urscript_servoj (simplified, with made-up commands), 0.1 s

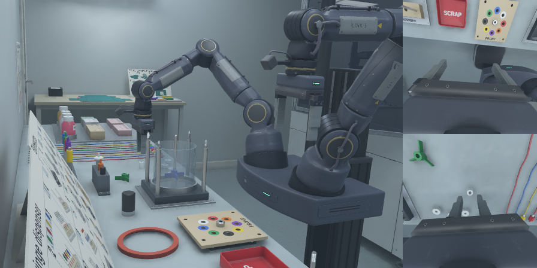R joints 45 34 39 94 -47 62 8, 467 -363 75, 0 0 -100, 9 -100 0, 34. L joints -27 -13 -28 105 -26 86 1, 307 342 282, 0 0 -100, 1 -100 0, 110. Torso joints 525. Base. Camera 838 1057 432, -39 -90 -19, -92 39 5
right: servoj([0.7776, 0.5980, 0.6743, 1.6453, -0.8141, 1.0875, 0.1320])
right: rq_move(177)
left: servoj([-0.4645, -0.2196, -0.4931, 1.8280, -0.4520, 1.5091, 0.0183])
left: rq_move(0)
set_torso([0.525])
set_base([0.000, 0.000, 0.0000])

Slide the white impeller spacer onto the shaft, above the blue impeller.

right: servoj([0.7721, 0.6389, 0.6415, 1.6598, -0.8497, 1.0339, 0.1529])
left: servoj([-0.4647, -0.2194, -0.4926, 1.8268, -0.4519, 1.5106, 0.0185])
